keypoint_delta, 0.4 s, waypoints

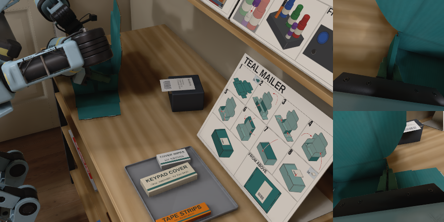R -218 787 1282, 86 46 22, 25 1 -97, 2. L -285 813 1504, 49 86 11, 23 -1 -97, 10. Base. Camera 1667, 0 59 81, 100 0 0

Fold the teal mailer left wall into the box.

R501503501501501495498501503 L502521498496500512500500493 B500500500
